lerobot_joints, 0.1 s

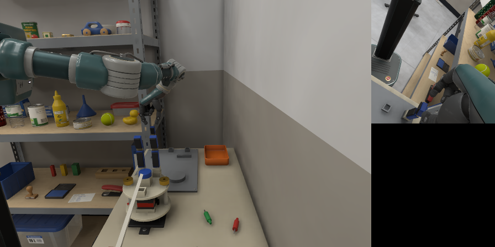R joints 77 7 -83 62 111 -98 -103, 495 84 140, 1 0 -100, -94 35 0, 15, tips 14 26 124, 15 69 126, 6 43 74, -10 41 66, -21 39 60. Torso joints 814. Base. Camera 389 -793 397, 26 92 -30, 96 -29 -4
{"j1.pos": 76.5, "j2.pos": 7.0, "j3.pos": -82.8, "j4.pos": 62.1, "j5.pos": 111.1, "j6.pos": -97.6, "j7.pos": -103.4, "grip.pos": 16, "thumb_x.pos": 14.5, "thumb_y.pos": 25.7, "thumb_z.pos": 124.1, "index_x.pos": 15.3, "index_y.pos": 68.9, "index_z.pos": 125.7, "middle_x.pos": 6.1, "middle_y.pos": 43.2, "middle_z.pos": 73.8, "ring_x.pos": -9.8, "ring_y.pos": 40.6, "ring_z.pos": 65.8, "little_x.pos": -21.0, "little_y.pos": 39.2, "little_z.pos": 59.5, "t1.pos": 814.0, "forward.pos": 0.0, "left.pos": 0.0, "turn_left.pos": 0.0}

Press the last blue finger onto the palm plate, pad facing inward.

{"j1.pos": 75.9, "j2.pos": 6.3, "j3.pos": -83.3, "j4.pos": 60.6, "j5.pos": 110.4, "j6.pos": -97.9, "j7.pos": -104.9, "grip.pos": 15, "thumb_x.pos": 14.6, "thumb_y.pos": 25.7, "thumb_z.pos": 124.1, "index_x.pos": 14.8, "index_y.pos": 69.0, "index_z.pos": 125.0, "middle_x.pos": 5.8, "middle_y.pos": 42.6, "middle_z.pos": 73.5, "ring_x.pos": -9.8, "ring_y.pos": 40.5, "ring_z.pos": 65.5, "little_x.pos": -20.7, "little_y.pos": 39.2, "little_z.pos": 59.7, "t1.pos": 814.0, "forward.pos": 0.0, "left.pos": 0.0, "turn_left.pos": 0.0}
